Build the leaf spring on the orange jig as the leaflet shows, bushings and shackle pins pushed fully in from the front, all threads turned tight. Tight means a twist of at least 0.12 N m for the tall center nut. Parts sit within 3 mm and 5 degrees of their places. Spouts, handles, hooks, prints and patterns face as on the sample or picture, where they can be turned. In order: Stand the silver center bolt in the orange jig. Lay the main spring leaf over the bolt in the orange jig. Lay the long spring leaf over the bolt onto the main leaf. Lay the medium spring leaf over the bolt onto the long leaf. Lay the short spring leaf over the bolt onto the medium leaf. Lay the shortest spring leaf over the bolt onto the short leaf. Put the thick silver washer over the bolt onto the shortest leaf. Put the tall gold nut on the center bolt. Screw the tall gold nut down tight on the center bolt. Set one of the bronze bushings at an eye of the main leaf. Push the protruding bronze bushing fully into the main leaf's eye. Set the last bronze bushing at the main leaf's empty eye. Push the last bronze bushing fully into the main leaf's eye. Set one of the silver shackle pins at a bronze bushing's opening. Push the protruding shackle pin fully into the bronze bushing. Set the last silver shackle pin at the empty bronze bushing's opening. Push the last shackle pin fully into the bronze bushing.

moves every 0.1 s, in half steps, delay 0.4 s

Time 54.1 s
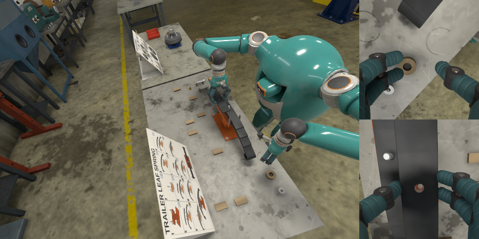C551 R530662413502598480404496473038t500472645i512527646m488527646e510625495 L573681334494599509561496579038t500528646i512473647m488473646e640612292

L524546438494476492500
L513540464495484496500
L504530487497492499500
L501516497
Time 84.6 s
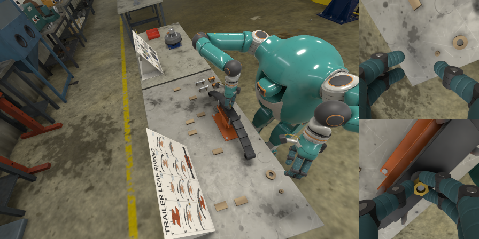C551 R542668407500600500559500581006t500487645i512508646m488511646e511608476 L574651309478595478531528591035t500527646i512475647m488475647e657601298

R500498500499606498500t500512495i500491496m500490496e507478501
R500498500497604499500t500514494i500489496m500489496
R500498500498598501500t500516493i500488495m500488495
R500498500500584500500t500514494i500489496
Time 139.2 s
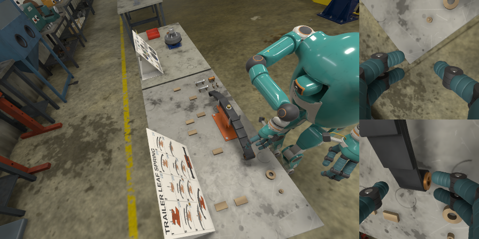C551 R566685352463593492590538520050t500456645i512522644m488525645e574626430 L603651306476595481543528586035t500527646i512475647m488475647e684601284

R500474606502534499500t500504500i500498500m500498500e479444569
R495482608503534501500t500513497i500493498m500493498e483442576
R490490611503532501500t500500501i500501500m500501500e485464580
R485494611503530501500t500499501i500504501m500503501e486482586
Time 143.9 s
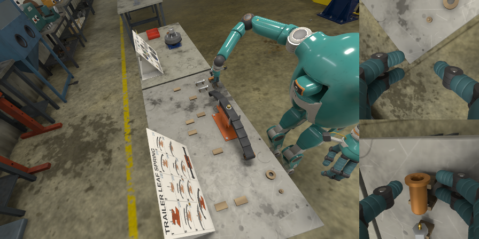C551 R534707518488589543524545414038t500472646i512527647m488527647e591619536 L603651306475595481543528586035t500527646i512475647m488475647e684601284

Rt500505500i500500499m500495500
Rt500505500m500495500
Rt500500499m500495500
Rt500504498i500496499m500497499
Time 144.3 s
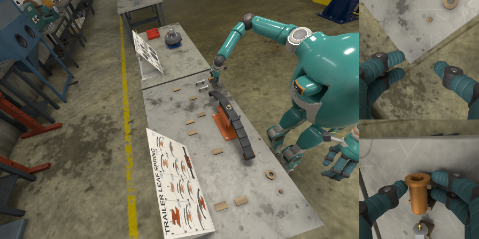C551 R534707518488589543524545414026t500478646i512522647m488521647e591619536 L603651306475595481543528586035t500527646i512475647m488475647e684601284

Rt500517493i500486496m500488495
Rt500529486i500477492m500479490
Rt500533481i500474489m500475487
hold
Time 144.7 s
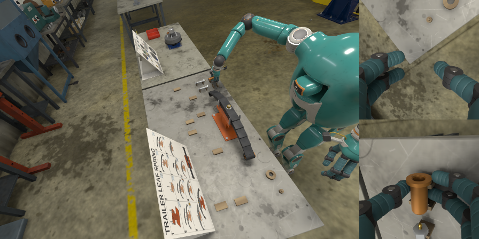C551 R534707519488589543524545414021t500481646i512523646m488517647e591619536 L603651306475595481543528586035t500527646i512475647m488475647e684601284

Rm500475488
Rt500531482
hold
hold
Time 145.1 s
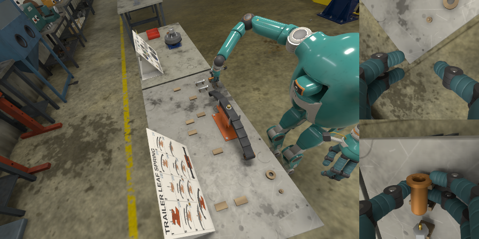C551 R534707519488589543524545414017t500484645i512520646m488515646e591619536 L603651307475595481543528586035t500527646i512475647m488475647e684601284

R499492498
R499482498
R499472498
R501468497e504480500
R510464484498500501500
R520460465495500498500
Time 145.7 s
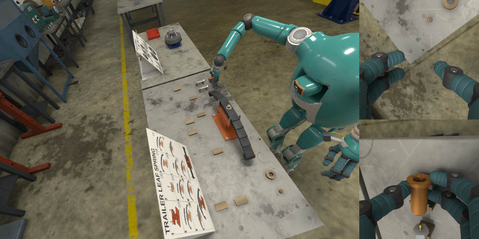C551 R534706519488589543524545414016t500484644i512520646m488515646e591618536 L603651307476595481543528586035t500527646i512475647m488475647e684601284

R532470439494500496500
R539482415494502496500t500527484i500482493m500471486
R541498400495502498500t500523487m500464482
R537510398493500499500
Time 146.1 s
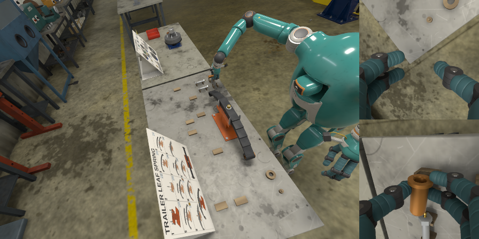C551 R534700517487590543524545414016t500485644i512520646m488515646e593615537 L603651306475595481543528586035t500527646i512475647m488475647e684601284

R530516397493500499500
R524520398494502496500e448520452
R510516410494502496500e452516450
R495510428495500498500
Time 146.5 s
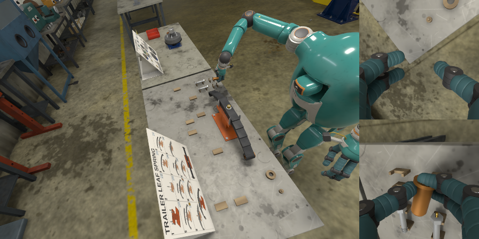C551 R542695501489591539524540412006t500490642i512506641m488520648e590614535 L603651306476595481543528586035t500527646i512475647m488475647e684601284

R484504456496500500500
R481502481
R484498495
Rt500523488i500490496m500464481
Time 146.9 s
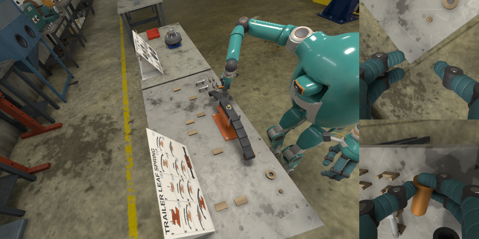C551 R548699480491593535524536410006t500490642i512506641m488519648e580619525 L603651306476595481543528586035t500527646i512475647m488475647e684601284

hold
R500500500
hold
R499500498500496500500
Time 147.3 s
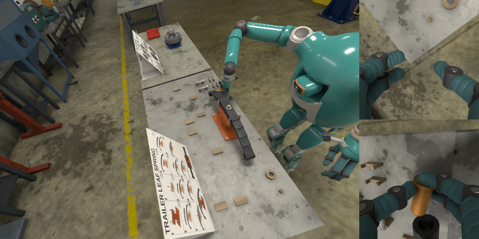C551 R545700474491594533524534409006t500490642i512506641m488519648e576621520 L603651307475595481543528586035t500527646i512475647m488475647e684601284

R497498499501492497500
R495498498500486496500
R493496495502480495500
R491496496502476495500
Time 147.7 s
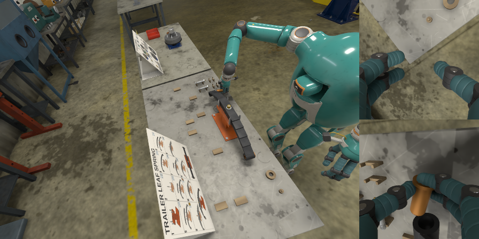C551 R544699474491594533524534409006t500489643i512505642m488519647e576621520 L603651307475595481543528586035t500527646i512475647m488475647e684601284

R491496496502476495500
R491496496501482497500
R491496496501488497500
R491498496m500464479
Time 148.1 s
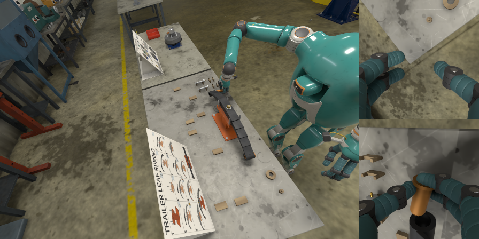C551 R543699473490594533534534412006t500489643i512505642m488518647e576620520 L603651307476595481543528586035t500527646i512475647m488475647e684601284

R491500496500498500500
R490500498
R490498498
R490498498
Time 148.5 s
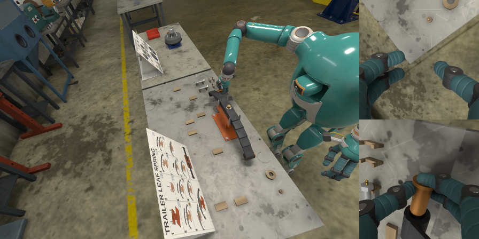C551 R541698472489594532547534418006t500489643i512505642m488518647e576620519 L603651307475595481543528586035t500527646i512475647m488475647e684601284

R489500497
R489500497
R487498497
R485498497
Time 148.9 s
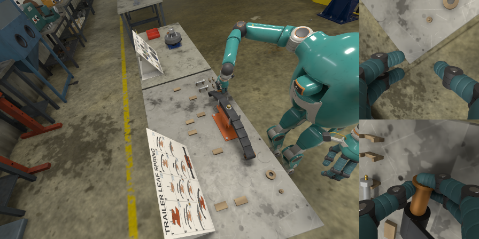C551 R539698472489594532548533419006t500489643i512505642m488518647e575621519 L603651307475595481543528586035t500527646i512475647m488475647e684601284

R482498496
R500500500500500500500t500523488
hold
hold
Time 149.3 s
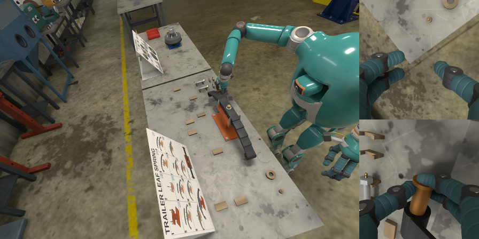C551 R538698471489594532548533419006t500489643i512505642m488518647e574621518 L603651307475595481543528586035t500527646i512475647m488475647e684601284

hold
hold
hold
R499500498499502503500
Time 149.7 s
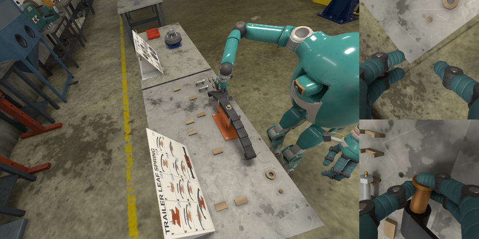C551 R538698471489594532548533419006t500489644i512505642m488518647e574621518 L603651306475595481543528586035t500527646i512475647m488475647e684601284

R497502495497516508500
R494502492496524509500
R488500495499506503500
R486496503502480495500
R484494508503466489500
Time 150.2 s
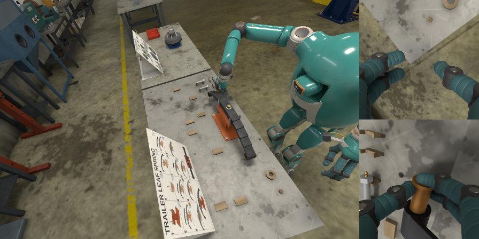C551 R538698471489594532547534419006t500488644i512505642m488518647e574621518 L603651306476595481543528586035t500527646i512475647m488475647e684601284

R483494506503468489500
R488498499502492499500
R492500493498520510500
R494502488494534514500t500522489i500491495m500464478
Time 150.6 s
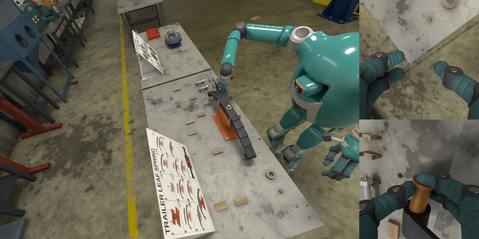C551 R538699471489594532545534417006t500489644i512505642m488518647e574622517 L603651307475595481543528586035t500527646i512475647m488475647e684601284

R492502488496534513500
R488500495497508504500
R486496503502480495500
R484494508503466489500
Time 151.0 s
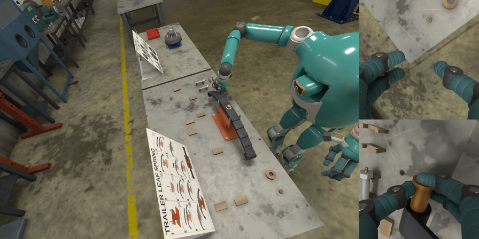C551 R537698471489594533551533421006t500489644i512505642m488518647e574622517 L603651307475595481543528586035t500527646i512475647m488475647e684601284

R484496508504468491500
R489498501500492500500
R493500495497520508500
R492502488496536513500
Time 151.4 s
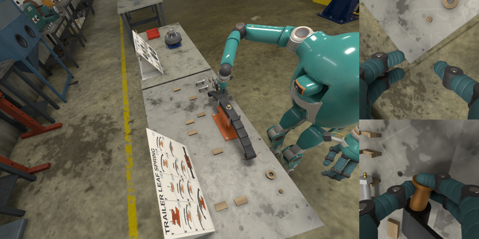C551 R537699470489594532546533418006t500488644i512505641m488518647e574622517 L603651307475595481543528586035t500527646i512475647m488475647e684601284

R492502488496534513500
R489500497498508505500
R486498503502482495500
R488496504502482495500
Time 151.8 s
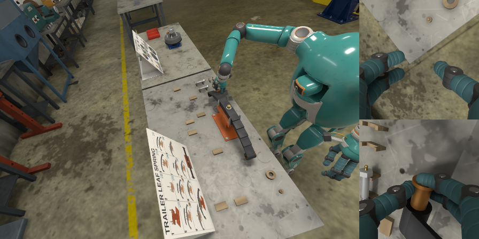C551 R536698471489594532551533421006t500488644i512505641m488518647e574622517 L603651307475595481543528586035t500527646i512475647m488475647e684601284

hold
R491498500
hold
Rt500517492i500494497m500472486
